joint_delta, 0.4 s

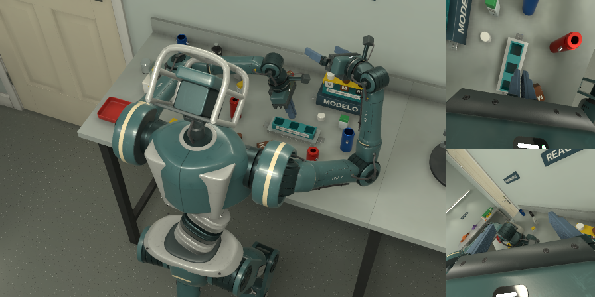R joints 52 37 10 114 -87 89 17, 448 -222 1239, 53 82 -20, 73 -57 -39, 110. L joints 87 1 -79 85 -93 81 -5, 420 -145 968, 1 -34 -94, -100 -4 0, 5. Torso joints 349. Base. Camera -885 -514 2424, 57 28 -77, 38 -92 -5

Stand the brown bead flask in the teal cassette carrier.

L499525492557480486422535 B500500500
